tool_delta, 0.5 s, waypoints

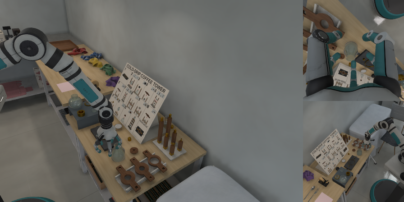R -190 827 805, -1 100 0, -36 0 93, 86, tips 0 -57 147, 46 -15 147, 28 39 147, -28 39 147, -46 -15 147. Base. Camera 1012, 3 54 84, 100 -6 0

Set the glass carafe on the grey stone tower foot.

R431569543500500498480t500509500i496501500m499497500r501497500l504501500
